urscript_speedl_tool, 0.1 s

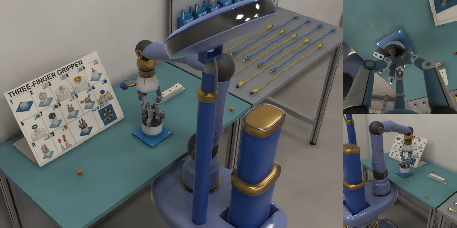R -82 1041 1411, 1 100 -1, 22 0 98, 22, tips 0 -19 146, 16 9 146, -17 10 147. Base. Camera 1170, 1 61 80, 100 -1 0

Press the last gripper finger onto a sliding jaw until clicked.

speedl(in_tool([0.000, 0.000, 0.040, 0.00, 0.00, 0.00]), a=5)
rq_move(215)
set_thumb([0.000, 0.000, 0.000])
set_index([0.000, 0.000, 0.000])
set_middle([0.000, 0.000, 0.000])
set_base([0.000, 0.000, 0.00])
